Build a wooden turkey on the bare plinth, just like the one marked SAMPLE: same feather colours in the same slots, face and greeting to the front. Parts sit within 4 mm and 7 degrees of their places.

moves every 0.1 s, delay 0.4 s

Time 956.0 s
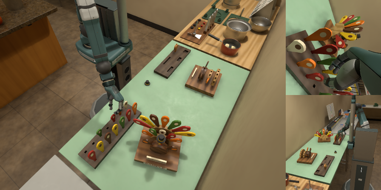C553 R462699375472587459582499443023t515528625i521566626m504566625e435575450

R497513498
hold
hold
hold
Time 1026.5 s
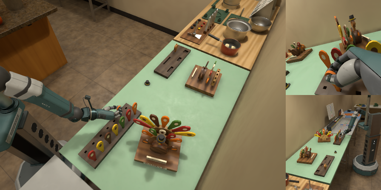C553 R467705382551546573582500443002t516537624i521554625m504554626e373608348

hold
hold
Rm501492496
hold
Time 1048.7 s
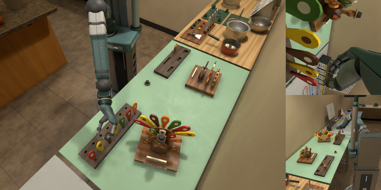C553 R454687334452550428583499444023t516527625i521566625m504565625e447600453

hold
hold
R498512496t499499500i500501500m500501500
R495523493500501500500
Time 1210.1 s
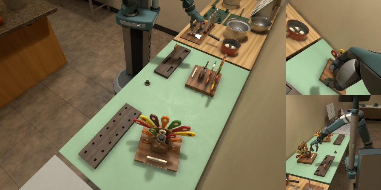C553 R587670520501600498584498446023t515528624i521566625m504566626e499568575

R477534515501501500500
R484525510501501500500
R492512505
hold
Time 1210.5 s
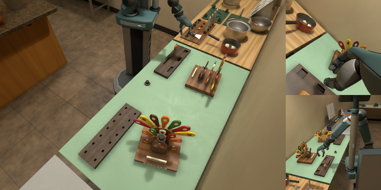C553 R573685529501600500582499443023t515528624i521566625m504566626e498567575

hold
hold
R501512500t500495500i500505500m500505500
R501525500
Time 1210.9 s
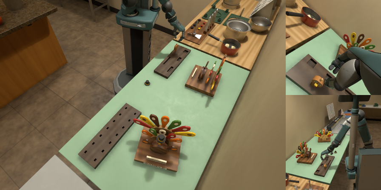C553 R568693533501600501582499442023t515528624i521566625m504566626e500568574

R501530500
R500527500
R499523500
R499519500
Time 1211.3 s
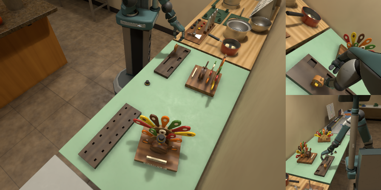C553 R568697533501600501582500442028t515525624i521569625m504569626e504570571

R500511500
hold
hold
hold
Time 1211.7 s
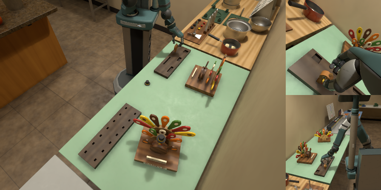C553 R568708533501600501582500442033t515523624i521571625m504571626e512575565

R500500500
Rt500506500i500496500m500494500
hold
Ri500495500m500494499
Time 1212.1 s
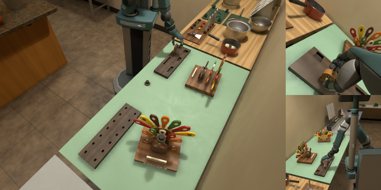C553 R568709533501600501582500442033t515523624i521571625m504571626e513576565

Rt500504500i500495500m500494499
Rt500504500i500495500m500495500
Rt500504500i500495500m500495500
Rt500504500i500495500m500495500
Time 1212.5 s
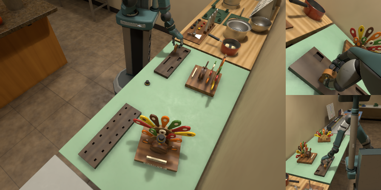C553 R568709533501600501582500442024t515528624i521568625m504566626e513576565

Rt499504500i500495500m500495500
Rt500501500i500499500m500499500
Rt500509497i499496498m501498498
Rt501517494i499492496m501496497
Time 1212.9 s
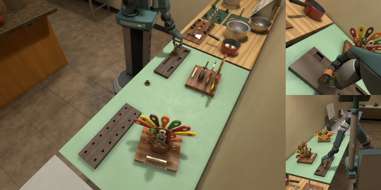C553 R568709533501600501582500442014t516532624i521562625m504560625e513576565

Rt502520493i499488496m500494497
R500498500
R500494500i499488496m500493497
R500489500
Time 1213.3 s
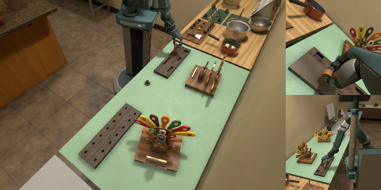C553 R568709533501600501582500442012t515533624i521560625m504559625e513576565

R499485500
R499482500
R500480500
R500483500
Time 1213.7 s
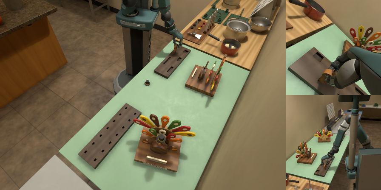C553 R568708533501600501582500442011t515534624i521560625m504559625e511575566

hold
R500498500
hold
hold
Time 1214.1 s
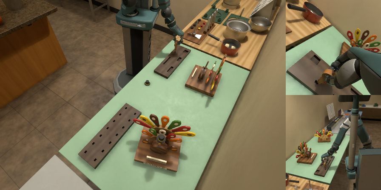C553 R568700533501600501582499442010t515534624i520560625m504559625e505571570

hold
hold
hold
hold
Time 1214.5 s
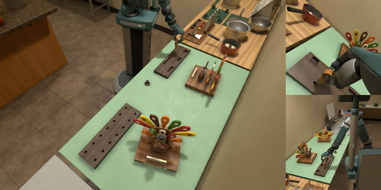C553 R568699533501600501582500442010t515534624i520560625m504559625e504570571

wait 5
R509486500500499500500
R519472500500498500500
R530465501500496500500
R537465503500495500500
R542467504500494500500
R544468506500494500500
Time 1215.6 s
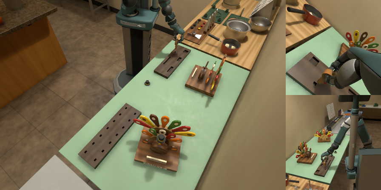C553 R571695533501600501582500443010t515534624i520560625m504559625e502569573

R545470508500494499500
R546472510500494499500
R547475512500494499500
R548477514500494499500
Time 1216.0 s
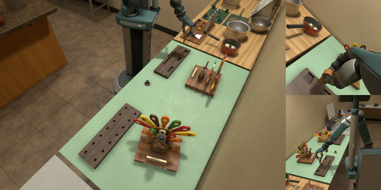C553 R586681534501600501587500450010t515534624i520560625m504559625e502569576

R548480516500494499500
R548482518500494499500
R548484520500494499500
R548487522500493499500
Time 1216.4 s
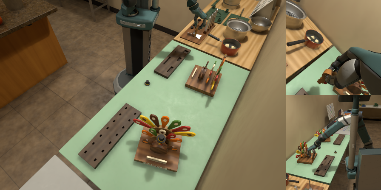C553 R606669538501600501591500458010t515534624i520560625m504559625e509571576

R547491525500493499500
R546495526500494499500
R542498525500495499500
R535500522500495499500
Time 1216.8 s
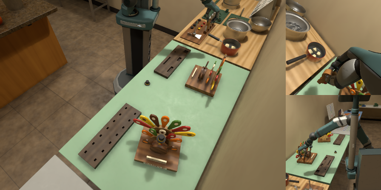C553 R627662545501600502594499466010t515534624i520560625m504559625e521578576

R520501514
hold
R500499501
hold
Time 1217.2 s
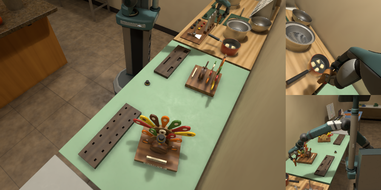C553 R645660555501600502597499475010t515534624i520560625m504559625e533587577

B501500499
B509500493
B523500482
B538499469
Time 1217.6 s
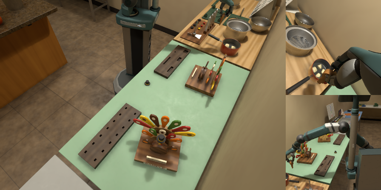C553 R649660557502600502597499477010t515534624i520560625m504559625e535588577

R498500495 B549498460
R498499497 B554498456
B554498458
B548498462
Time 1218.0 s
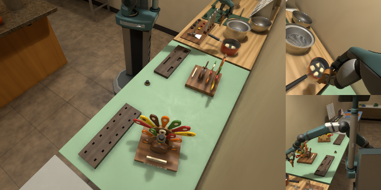C553 R645660546502600501596499473010t515534624i520560625m504559625e530588566

R500500501 B537499471
B522499483
R502500504 B511500495
B514500501
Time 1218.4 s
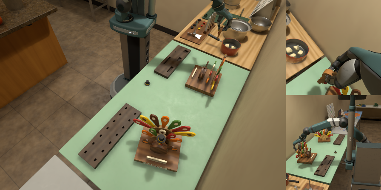C553 R628660503502600501592499461010t515534624i520560625m504559625e517588539

B528500502
B543500502
B552500503
B555500503
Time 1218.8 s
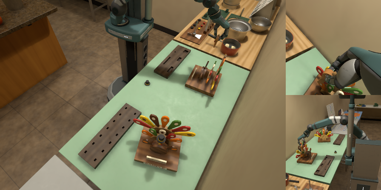C553 R621660490502600501590498457010t515534624i520560625m504559625e513588531

B552500503
B544500503
B530500502
B514500501
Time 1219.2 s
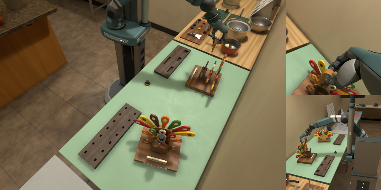C553 R612660473502600501591498458010t515534624i520560625m504559625e503588513

hold
hold
hold
hold
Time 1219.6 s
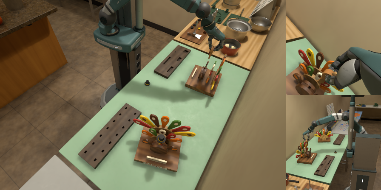C553 R605660459502600502591498458010t515534624i520560625m504559625e497588501

hold
hold
hold
hold
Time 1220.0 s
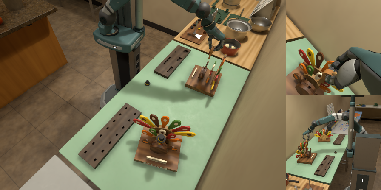C553 R606660460502600501591498458010t515534624i520560625m504559625e497588501

R499515500
R500530500
R500536500
R500533500
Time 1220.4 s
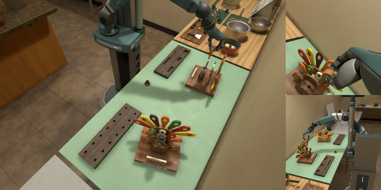C553 R605660460502600501591499458010t515534624i520560625m504559625e497588501

R499529501
R499522500
R499513500
hold
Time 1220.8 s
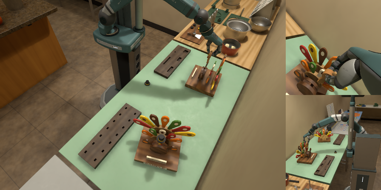C553 R606672460502600501591499458010t515534624i520560625m504559625e500591500

hold
hold
hold
hold
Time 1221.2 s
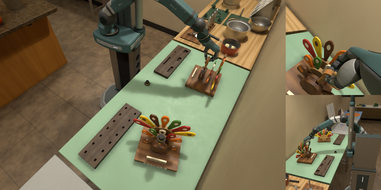C553 R605680460502600501591499458010t515534624i520560625m504559625e502593500

R500499500
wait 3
R500500501
R500501501
R500502500
R500503500
R500503500
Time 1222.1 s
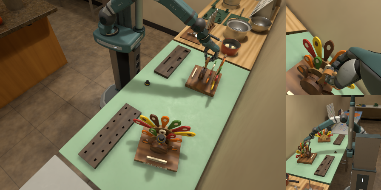C553 R605680460502600501591498458010t515534624i520560625m504559625e502593500

R500503500
R500503500
R500504500
R499505500
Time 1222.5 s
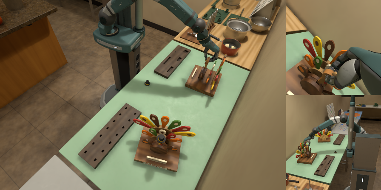C553 R606681460502600501591499458010t515534624i520560625m504559625e502593499

R499505500
R499505500
R500505500
R500505500
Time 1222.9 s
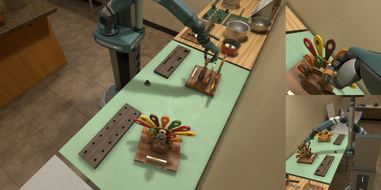C553 R606683460502600501591498458010t515534624i520560625m504559625e503594499

R500504500
R499504500
R499505500
R500504500
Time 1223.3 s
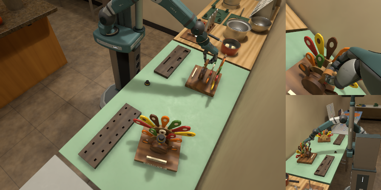C553 R606685460502600501591499458010t515534624i520560625m504559625e503595499

hold
hold
Rt502514496i500491497m500495498
Rt501505499i500497499m500498499
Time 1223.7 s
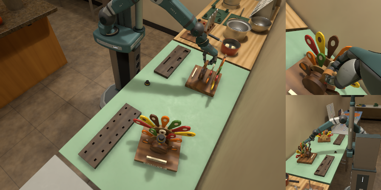C553 R606687460502600501591498458010t515534624i520560625m504559625e504596499

Rt500499500i500501500m500501500
Rt500497500i500503500m500503500
Rt500495500i500505500m500505500
Rt500491500i500510500m500510500
Rt500491500i500507500
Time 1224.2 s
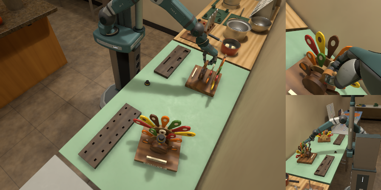C553 R606687460502600501591498458012t516532624i521561625m504560625e504596499

Rt500496500
hold
hold
R498498500500501500500
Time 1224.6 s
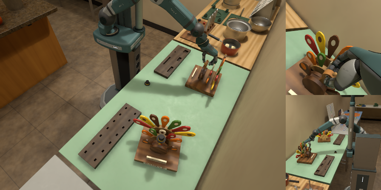C553 R606687460502600501591499458030t515524624i521569625m504569625e504596499

R492488497
R483479493500502500500
R469486488500504500500
R457499484500505500500
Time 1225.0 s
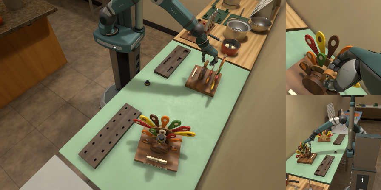C553 R605687460502600502591499458031t515523624i521570625m504570625e503596499

R453509483500506501500
R451513484500506501500
R450515485500506501500
R450516487500506501500
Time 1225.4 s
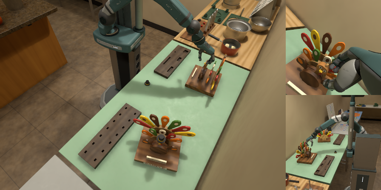C553 R593682455503600501588498453031t515523624i521570625m504570625e495587499

R451517489500506501500
R451517491500506501500
R450518493500506501500
R449519494500506501500
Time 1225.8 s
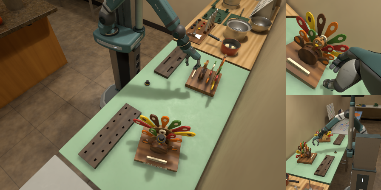C553 R572688449502600501584499445031t515523624i521570625m504570625e486581498

R450519496500507501500
R450519498500507501500
R450519501500506501500
R450520503500506501500
